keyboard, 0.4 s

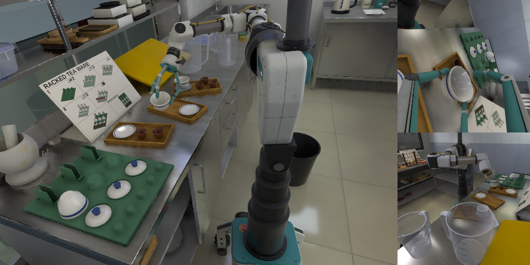R -211 486 930, -30 62 -73, -87 -50 -7, 73, tips 0 -47 199, 28 16 198, -42 26 200. Base. Camera 1475, -5 59 81, 100 9 0

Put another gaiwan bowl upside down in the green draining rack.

> a74 f2 s85 i18 q13 l2 x15
